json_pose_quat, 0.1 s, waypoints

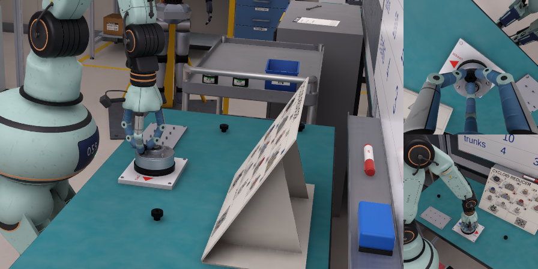R 249 -177 80, 0 0 -100, -12 99 0, 19, tips 0 -18 146, 15 9 146, -15 9 145. Base. Camera 662 -1606 656, -17 92 -34, 98 20 5
{"arm": {"position": [0.249, -0.177, 0.080], "rotation": [0.001, 0.058, -0.998, 0.001], "gripper": 0.019, "thumb": [0.000, -0.018, 0.146], "index": [0.015, 0.009, 0.146], "middle": [-0.015, 0.009, 0.145]}, "base": [0.000, 0.000, 0.000]}

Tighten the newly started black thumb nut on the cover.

{"arm": {"position": [0.249, -0.177, 0.081], "rotation": [0.001, -0.307, -0.952, 0.001], "gripper": 0.004, "thumb": [0.000, -0.004, 0.140], "index": [0.000, -0.001, 0.137], "middle": [0.000, 0.000, 0.136]}}
